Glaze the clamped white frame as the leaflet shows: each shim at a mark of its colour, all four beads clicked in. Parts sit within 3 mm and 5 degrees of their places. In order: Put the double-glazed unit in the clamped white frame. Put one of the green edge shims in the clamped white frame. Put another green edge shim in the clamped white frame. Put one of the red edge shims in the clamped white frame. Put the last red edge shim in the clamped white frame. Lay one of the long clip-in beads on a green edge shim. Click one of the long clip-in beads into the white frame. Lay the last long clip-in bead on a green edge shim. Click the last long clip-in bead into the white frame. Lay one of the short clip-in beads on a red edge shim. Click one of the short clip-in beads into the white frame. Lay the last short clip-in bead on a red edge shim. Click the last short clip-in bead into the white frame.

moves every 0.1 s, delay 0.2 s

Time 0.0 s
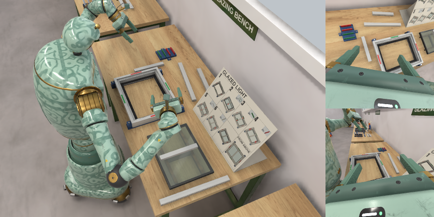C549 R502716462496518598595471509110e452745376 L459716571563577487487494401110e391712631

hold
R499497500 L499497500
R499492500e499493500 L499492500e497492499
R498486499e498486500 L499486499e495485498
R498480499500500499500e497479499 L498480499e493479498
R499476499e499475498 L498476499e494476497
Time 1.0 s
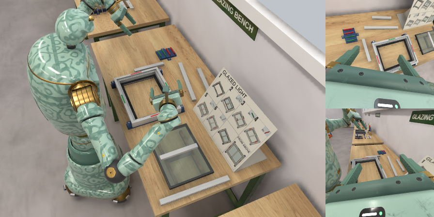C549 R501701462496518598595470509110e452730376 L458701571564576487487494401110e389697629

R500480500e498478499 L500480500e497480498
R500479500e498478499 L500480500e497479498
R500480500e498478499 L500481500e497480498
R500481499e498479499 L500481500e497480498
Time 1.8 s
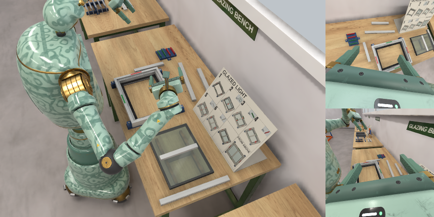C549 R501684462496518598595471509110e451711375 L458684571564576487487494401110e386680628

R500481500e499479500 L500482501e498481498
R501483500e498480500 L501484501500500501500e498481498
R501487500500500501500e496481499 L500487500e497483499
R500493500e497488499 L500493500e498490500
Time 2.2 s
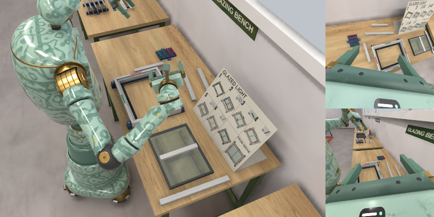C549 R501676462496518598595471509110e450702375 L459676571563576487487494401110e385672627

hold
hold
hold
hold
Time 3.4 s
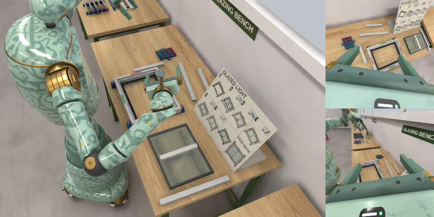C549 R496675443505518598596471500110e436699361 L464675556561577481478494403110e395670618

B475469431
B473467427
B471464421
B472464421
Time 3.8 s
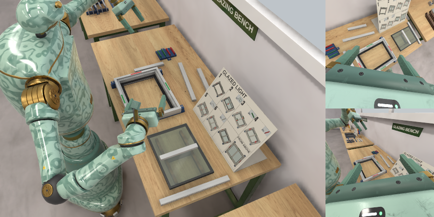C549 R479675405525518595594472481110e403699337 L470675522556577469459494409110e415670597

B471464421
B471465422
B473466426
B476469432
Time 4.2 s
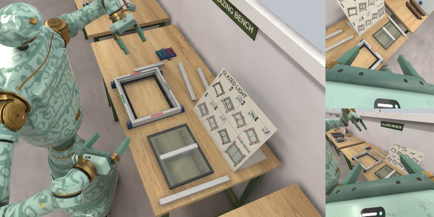C549 R450675366546518587587472460110e360699318 L468675482547577457439494421110e432670568

B478472438
B481476447
B484479456
B489484467
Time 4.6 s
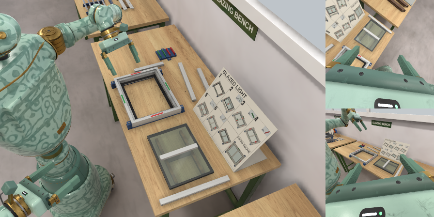C549 R420675341561518577578471444110e324699310 L460675452539577449425494434110e440670543

B492489477
B496495489
hold
hold
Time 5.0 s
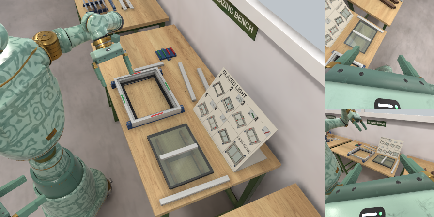C549 R407675333567518572574471439110e309699309 L455675440535577446421494439110e442670533

hold
R499500499
hold
hold
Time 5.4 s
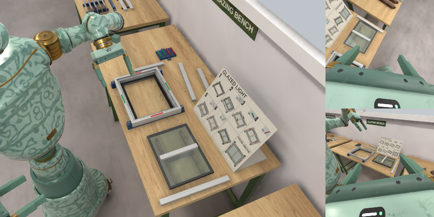C549 R408675333567518572574471439110e309699309 L455675441535577446421494439110e442670533

hold
L500500500
L503501497499498501500
L511505492499495504500
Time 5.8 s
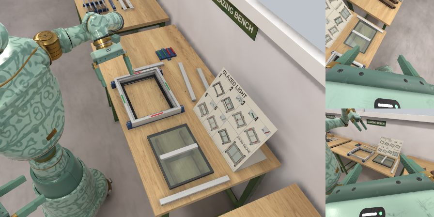C549 R408675334567518572574471439110e309699309 L455675441535577446421494439110e442670533

L521510487498491508500
L531518480497487511500
L538527475498482512500e514506475
L544538472499478513500e515507469
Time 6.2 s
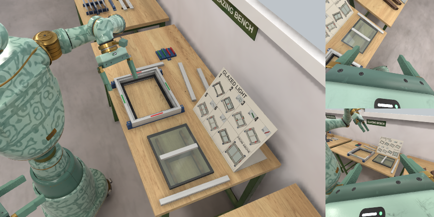C549 R408675334567518572574471439110e309699309 L463679435533579448430484431110e445672527

L548549472501475512500e515510464
L549562473504472511500e515513457
L549572476507470507500e513515453
L546577483509469503500e509517452
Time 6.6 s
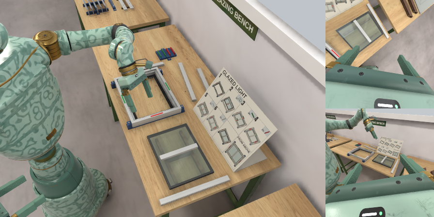C549 R408675334567518572574471439110e309699309 L483699423533586462463475411110e452676511

L542577490511470498500e506516450
L538572497512472492500e502516451
L534562503513476487500e499515453
L531549506512480484500e496514457
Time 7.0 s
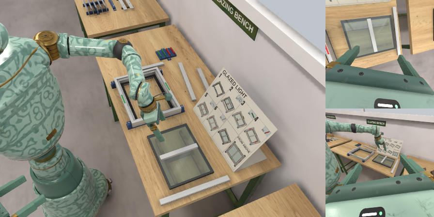C549 R408675334567518572574471439110e309699309 L502731417543590492504490401110e454683490

L528535507510484482500e494513462
L525523506508488481500e493511466
L521513505507491482500e492509472
L516506503505494485500e493507478
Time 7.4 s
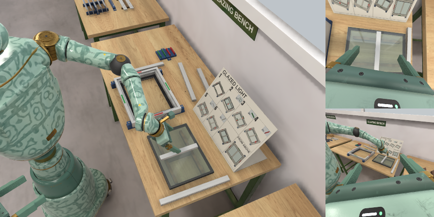C549 R408675333567518572574471439110e309699309 L514748419562577518528500404110e451688473

L510501502503496489500e495504485
L505499501502498494500
L502500500
hold
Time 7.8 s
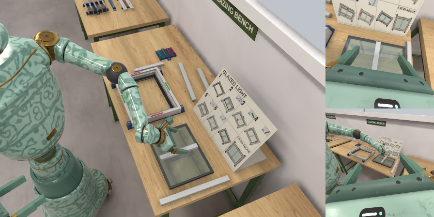C549 R408675333567518572574471439110e309699309 L519749420571565527535500406110e449690466

hold
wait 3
L499499501
hold
hold
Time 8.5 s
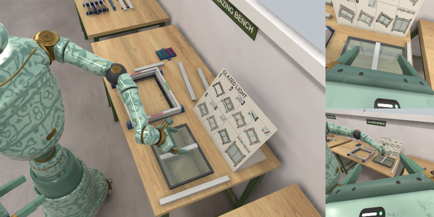C549 R408675333567518572574471439110e309699309 L520749420572564527535500406110e449690466

L500501500500500500460
L499511500500500500460
L499522500500501500461
L499526500
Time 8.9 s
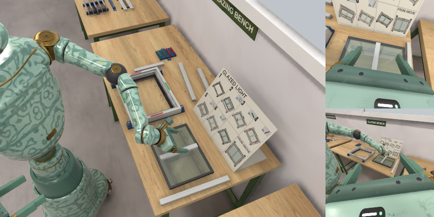C549 R408675334567518572574471439110e309699309 L519751420572564527535500406070e448691466

L499523500
L499514500
L499505500
hold
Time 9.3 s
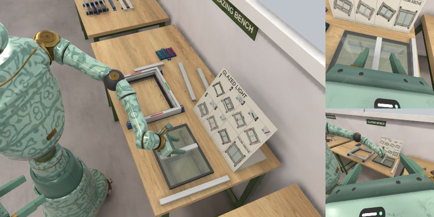C549 R408675333567518572574471439110e309699309 L519761420572564526534500406060e445697462

hold
hold
L501507503500499499483
L503516505500498499500
L502519504
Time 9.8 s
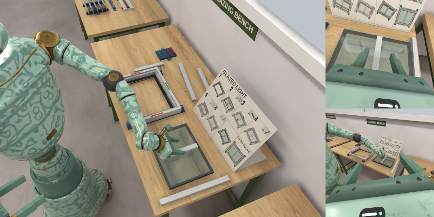C549 R408675333567518572574471439110e309699309 L519761420572564526534500406060e445697462

L501516502
L500515502
L500513501
L499508500
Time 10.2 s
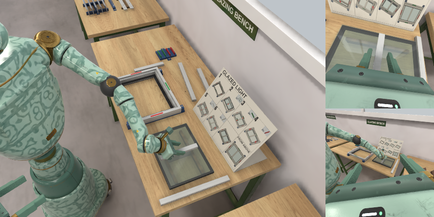C549 R408675333567518572574471439110e309699309 L521769421572564528536500407043e440702457

hold
hold
hold
L500499501500499500460
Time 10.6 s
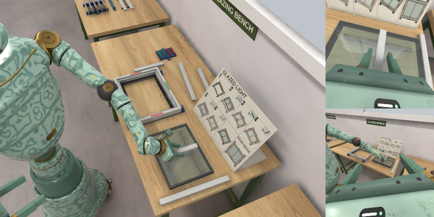C549 R408675333567518572574471439110e309699309 L520772421572564527536500407043e439704456

L500499500500499500460
L499500500500500500475
hold
hold
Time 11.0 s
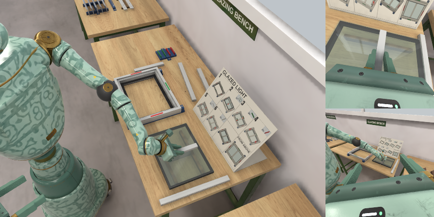C549 R408675333567518572574471439110e309699309 L521771422572564528536500407022e438704455

hold
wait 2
L500492500
L500484500
L500469502
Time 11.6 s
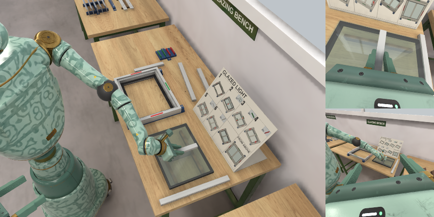C549 R408675333567518572574471439110e309699309 L520771422572564528536500407022e439704456

L498457508e525472533
L491461522
L485477537
L482488545
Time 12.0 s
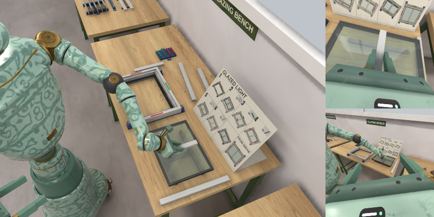C549 R408675333567518572574472439110e309699309 L519761424571565528536500407022e448695470

L482492547
L482492547
L481493546500499499500
L481493546e496491545
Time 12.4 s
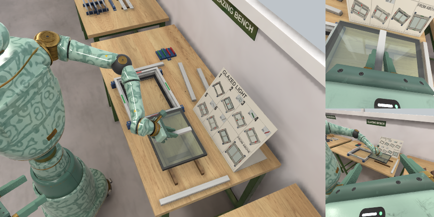C549 R408675334567518572574472439110e309699309 L511759443571565527536500407022e452692493

L481493545e494490542
L482493546e491491542
L481493546e487493543
L481493547e484492543
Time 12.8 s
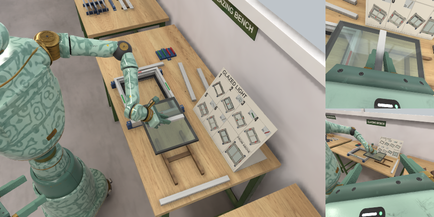C549 R408675334567518572574472439110e309699309 L503759462571565527536499407022e450689512

L481493545e482492540
L480493546e480491539
L480493545
L481494546
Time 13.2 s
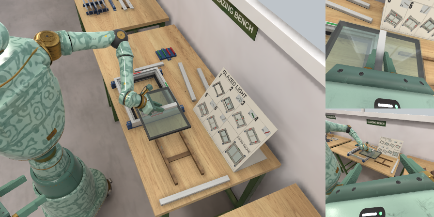C549 R408675334567518572574471439110e309699309 L496758482571565527536499407022e442685530

L480494546
L479494547
L479495545
L480498544501499500500
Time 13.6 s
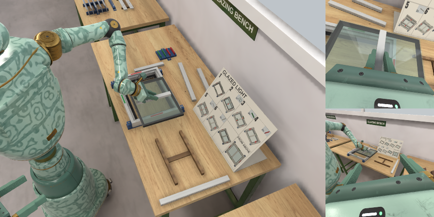C549 R408675334567518572574471439110e309699309 L488758501571565526535499406022e430682546

L481502540
L487508527
L493512512
L497508502
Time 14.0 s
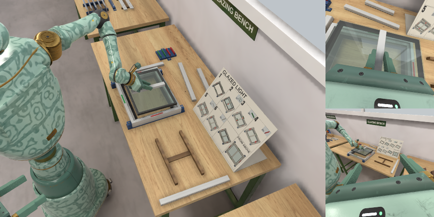C549 R408675334567518572574471439110e309699309 L481760519571565526535499406022e418678555

hold
hold
hold
L498496499501500499500
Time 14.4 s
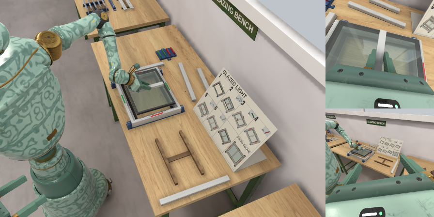C549 R408675334567518572574472439110e309699309 L480764521571565527536500407022e419679555

L498496499
hold
hold
hold
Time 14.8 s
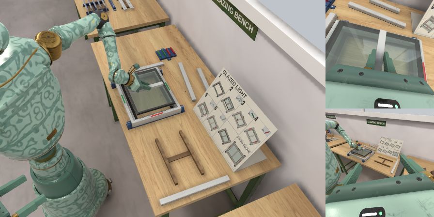C549 R408675334567518572574471439110e309699309 L480764521571565528536500407022e420680554

L499496499500500499500
L497497498
L493498497499500498500
L492500497
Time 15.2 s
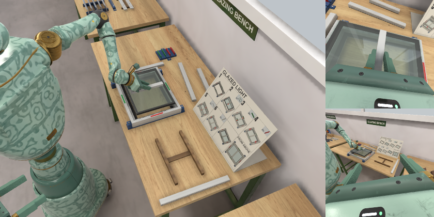C549 R408675334567518572574471439110e309699309 L480764521571564528536500407022e420680554

L494502498
L496502498
hold
hold
